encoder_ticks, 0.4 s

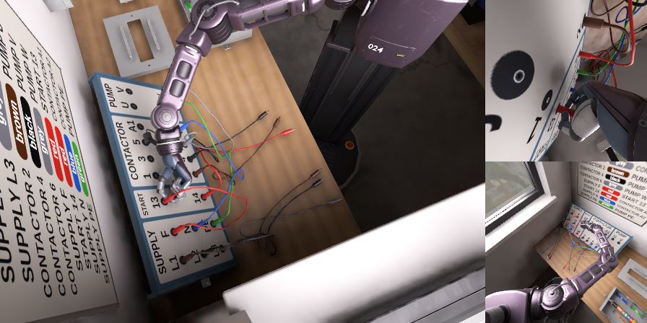R joints 56 65 -69 65 147 -30 164, 628 -404 167, 100 -5 -8, -1 79 -62, 0, tips 14 33 90, 15 53 93, 5 38 53, -9 36 47, -19 36 42. Torso joints 747. Base. Camera 750 -201 958, -33 -7 -94, -32 95 4
2681,2783,1259,2790,3717,1712,3916,0,14,33,90,15,53,93,5,38,53,-9,36,47,-19,36,42,747,0,0,2048

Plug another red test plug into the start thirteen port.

2681,2784,1259,2792,3717,1713,3917,10,14,22,91,14,56,92,5,36,62,-9,34,54,-18,34,48,747,0,0,2048
